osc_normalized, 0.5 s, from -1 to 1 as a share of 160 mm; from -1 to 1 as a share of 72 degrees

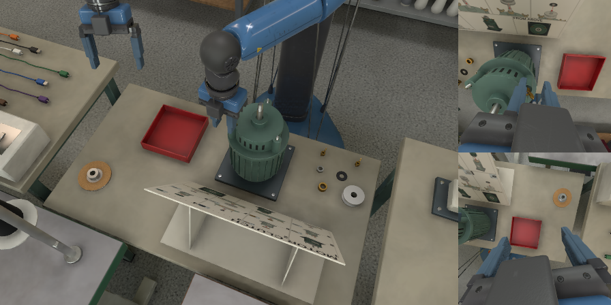R 434 -426 351, 34 6 -94, 17 -99 0, 94. L 485 -169 247, 0 0 -100, -27 -96 0, 29. Base. Camera 938 -45 914, -49 -13 -86, -20 98 -3

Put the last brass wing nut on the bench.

[0.000, 0.000, 0.000, 0.000, 0.000, 0.000, -1.00, -0.104, 0.037, -0.001, 0.000, 0.000, 0.000, 0.37, 0.000, 0.000, 0.000]
